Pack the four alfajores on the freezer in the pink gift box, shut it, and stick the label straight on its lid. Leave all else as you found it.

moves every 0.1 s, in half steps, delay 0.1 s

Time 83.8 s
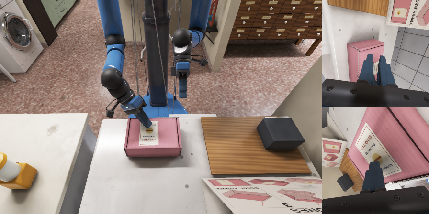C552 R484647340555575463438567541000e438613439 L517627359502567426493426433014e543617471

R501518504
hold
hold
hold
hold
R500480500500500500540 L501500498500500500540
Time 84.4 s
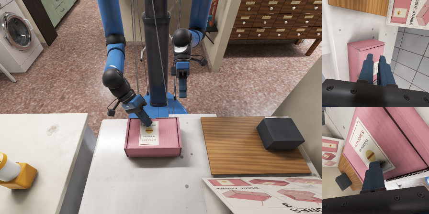C552 R484649342556574463438567541000e438614442 L517627359502567426493426433014e543617471

R496452499500500500540 L501500498500500500540
R482430504500500500540 L500500500500500500540
R461422514500500500540 L499498502500500500540
R439430523500500500540 L499498502500500500540
R424442528500500500540 L497498501500500500540
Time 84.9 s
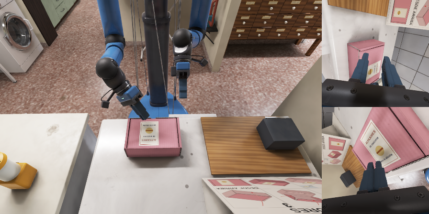C552 R478634343555574462438567541019e436614442 L517627359502567426493426433045e543617471

R420448529502500501540 L498500499500500500540
R422450528503498499540 L500500500500500500530
R435460522500498500539
R452472515500500500500
R475486510
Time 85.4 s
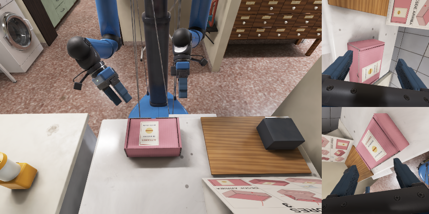C552 R459622350556574463438567541084e432614443 L517627359502567426493426433094e543617471

R492494504
hold
hold
hold
hold
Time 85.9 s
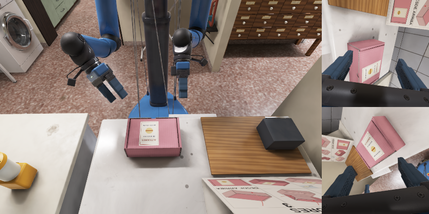C552 R456620351556574463438567541094e431614442 L517627359502567426493426433094e543617471

hold
hold
hold
hold
hold
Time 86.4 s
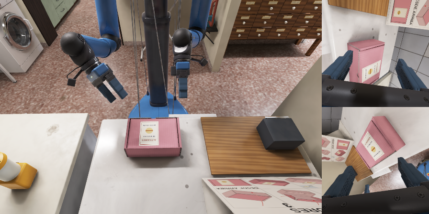C552 R456620351556574463438567541094e431614442 L517627359502567426493426433094e543617471

done
